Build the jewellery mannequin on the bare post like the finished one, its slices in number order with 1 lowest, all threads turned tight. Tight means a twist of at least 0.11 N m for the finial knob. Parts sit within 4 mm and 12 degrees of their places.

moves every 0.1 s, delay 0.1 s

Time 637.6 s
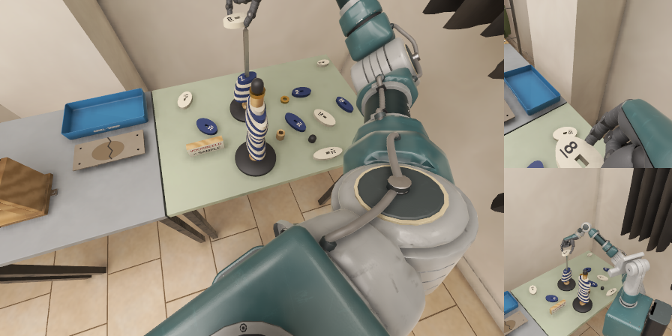C563 R493574397469588463423500564028t515517624i515575625m507545562r490542556l478542551e565569335 E466563

R509511513501496500500
R504509503t501520496r500501499
hold
R500500498500500499500
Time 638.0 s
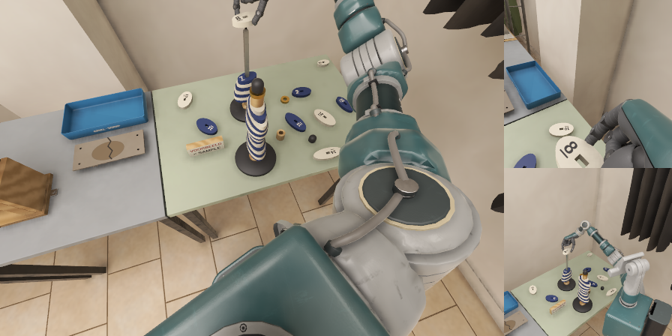C563 R497577402471588462420499560028t515517624i515575625m507545562r490543556l478542551e559567338 E466563

hold
hold
hold
R500501497
R500503497
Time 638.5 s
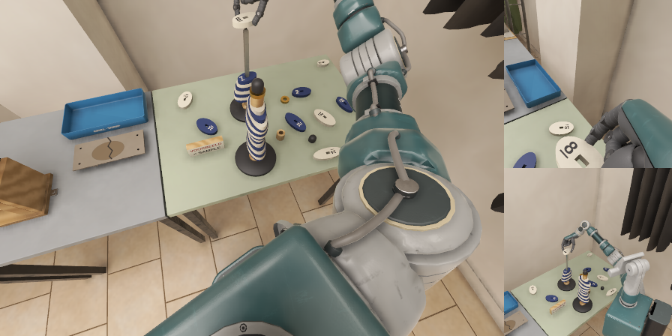C563 R496577402472588462420500560028t514517624i515575625m507545562r490543556l478542551e559567338 E466563

R500505497500501500500
R500505497
R500505498
R500505498
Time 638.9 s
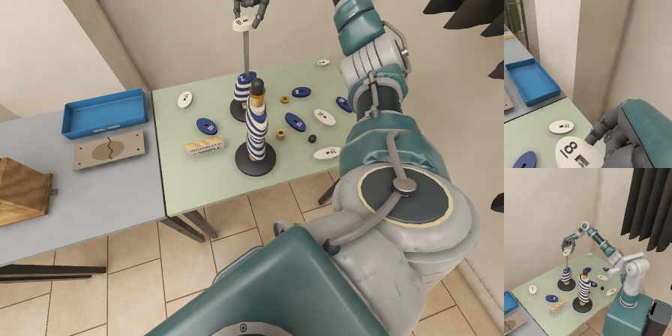C563 R497579402471588462420500560028t514517624i515575625m507545562r490543556l478542551e560568337 E466563

R499505498
R500505498
R500505498
R500505498
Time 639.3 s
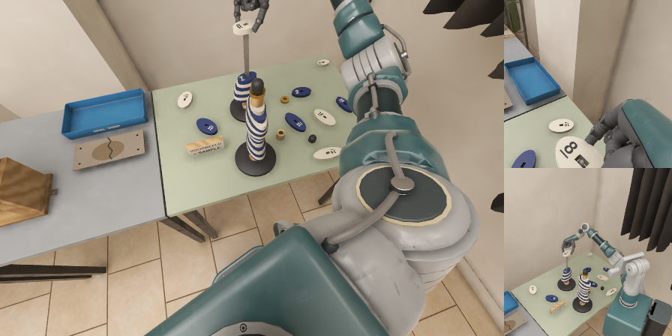C563 R497582402471588462420500560028t514517624i515575625m507545562r490543556l478542551e560570337 E466563

R499505498
R500505498
hold
hold
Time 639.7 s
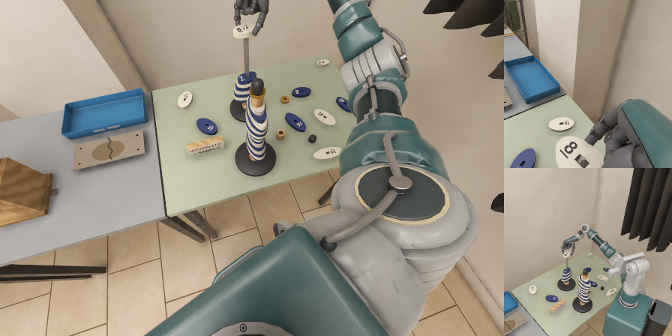C563 R497584402471588462420500560028t514517624i515575625m507545562r490543556l478542551e560570337 E466563

hold
hold
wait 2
R500499497
hold
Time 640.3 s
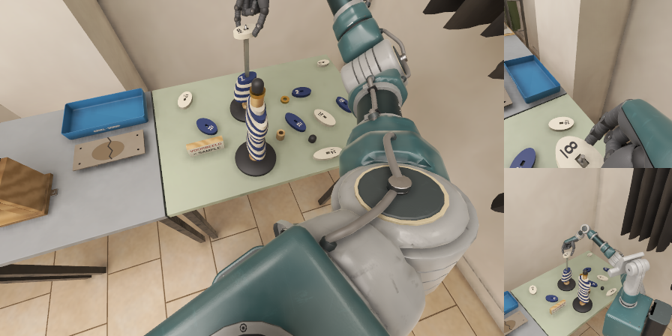C563 R497585402471588462420500560028t514517624i515575625m507545562r490543556l478542551e561571336 E466563

hold
R499510498
R499522499
R499538499
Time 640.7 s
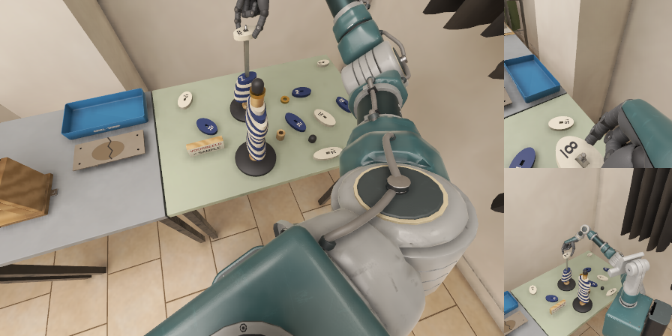C563 R496589402471588462420500560028t514517624i515575625m507545562r490543556l478542551e561572336 E466563

R500546499
R500552498e502518493
R500550498
R500544498
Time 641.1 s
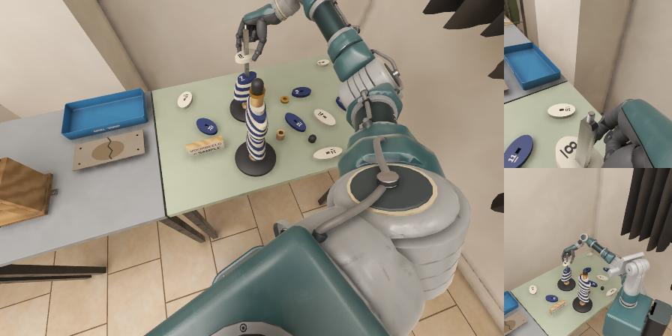C563 R496606402471588461420500560028t514517624i515575625m507545562r490543556l478542551e562578334 E466563

R500536498
R500525498
R500516498t502515498i502484497
R500508498t501505499i501495499
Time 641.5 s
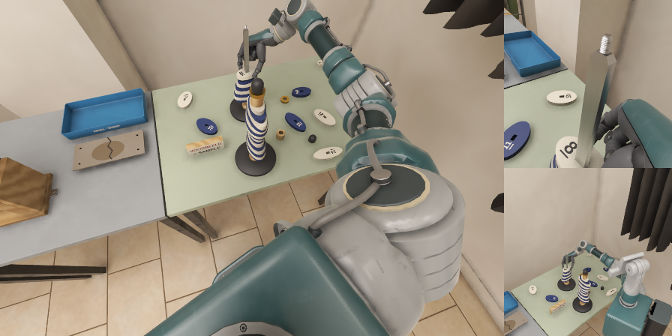C563 R497620402471588462420500560028t514517624i515575625m507545562r490543556l478542551e561584332 E466563

Rt500499500i500501500
Rt499499500
R499501499t499498500i500502500
Rt499498500i500502500
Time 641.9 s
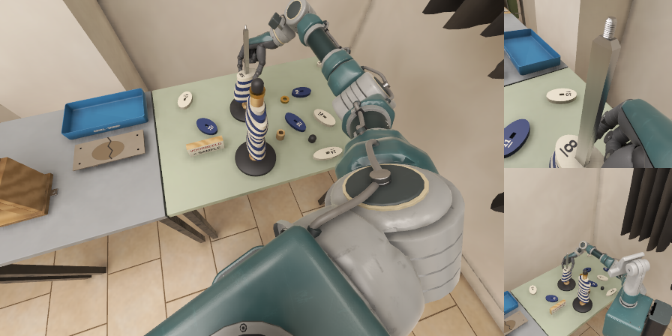C563 R497621402471588462420500560031t515515624i515577625m507545562r490543556l478542551e561584332 E466563

Rt500496500i500504500
Rt500497500i500503500
R500499498t500499500m500499504r500499502l500499501
R505496502500501500500t500497500i500505500m500499506r500498506l501498505
R513489510500503500500t500496500i500505500r500499505l500499504
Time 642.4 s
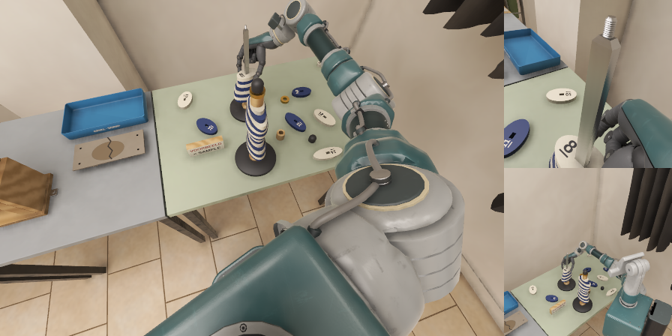C563 R496621402471588462420500560036t514512624i515580625m507545563r490543556l478541551e560584332 E466563

R525488516500508500500t501496500m500500506r500499503l500500505
R537496518500514500500i500502500m500500506r500498503l500499504
R546508516500520500500r500498504l501499504
R549517514500524500500
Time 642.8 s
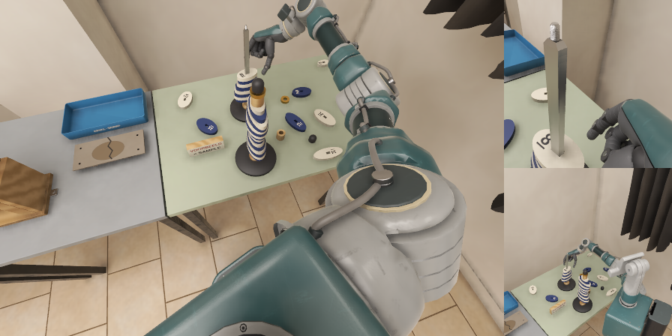C563 R506619408467588465427500568041t515508624i515585625m507544571r490540562l478540557e563582332 E466563

R549524511501525500500m500500501e532503481
R548527509501525500500r500501501
R547529509500525500500r500501501
R546530509500525500500r500501501
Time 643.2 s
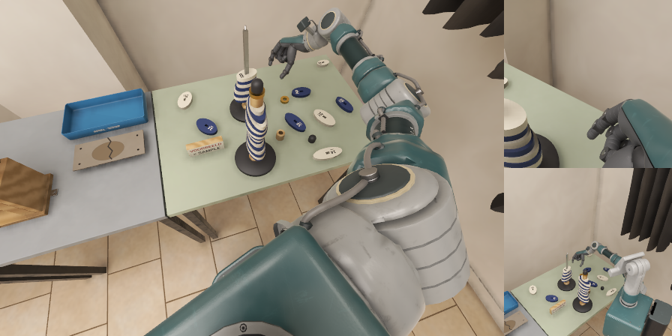C563 R525628415457588478454500589042t515508624i515586625m507544574r490539565l479539559e576583324 E466563

R546529509500525500500
R546527509500525499500
R542526508500523499500
R533528506501519500500
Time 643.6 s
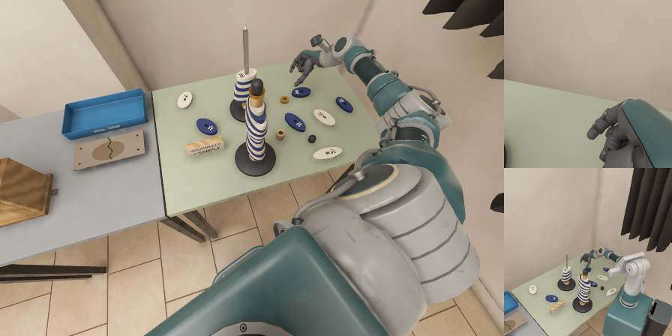C563 R543640420452588494488500599042t515508624i515586625m507544574r490540566l479539559e583585318 E466563

R522527503501513500500
R511524501500507500500
R504515500
hold
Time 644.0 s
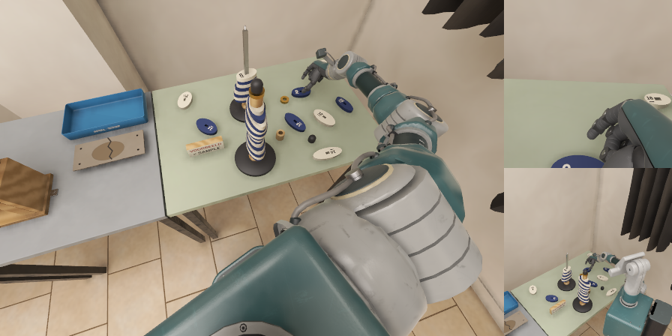C563 R554651423452587504508500600042t515508624i515586625m507544574r490540566l479539559e582588317 E466563

hold
hold
hold
R499508497500500499500
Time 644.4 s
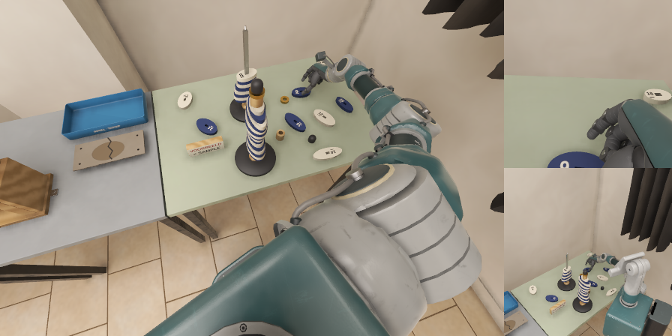C563 R554653423452588504508500600042t515508624i515586625m507544574r490540566l479539559e581590317 E466563

R498517498t500504500i500497500
R498520498t500506500i500495500
R499514498
R500507498t500504500i500495500
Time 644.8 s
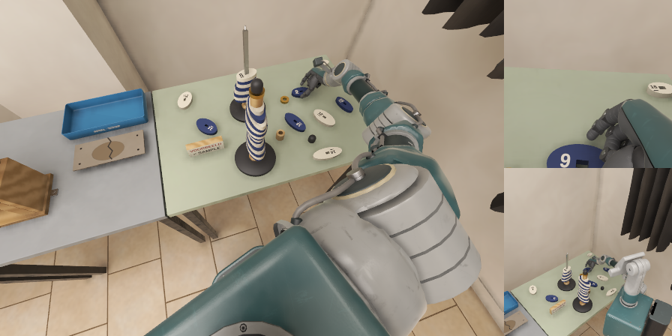C563 R554659423452588503508500600036t515512624i515582625m507544574r490540566l479539559e576593318 E466563

Rt499504500i500495500
R499499498t500503500i500495500
Rt500504500i500495500
Ri501496500
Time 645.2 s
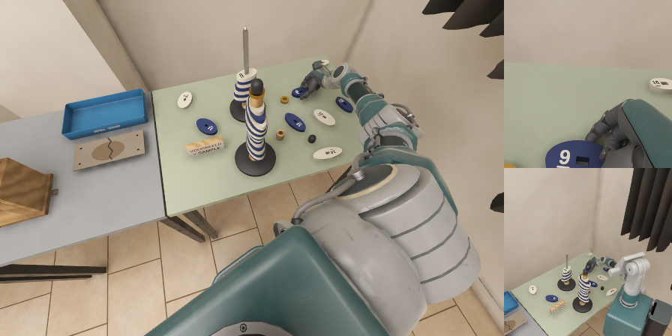C563 R554661423452588504508500600032t515514624i515578625m507544574r490540566l479539559e576594318 E466563

Rt501512499i502488498m500500498r500500498l500500498
Rt501519497i502481496m500500497r500500497
Rt501520497i502481496m500500497l501500497
R499497498t501522496i502480496m500500497r500500497
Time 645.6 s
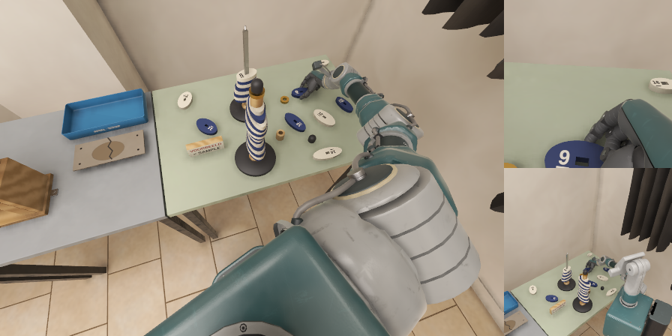C563 R554661423452588503508500600029t515515624i515576625m507544571r490540563l479539557e576593318 E466563

R499486498t501522496m500500497r500500497l501501498
R497472498m500500497l501501498
R492455497501499500500m500500497r500500497l500500498e523477498
R485446497500498500500m500500497l500500498e522471500
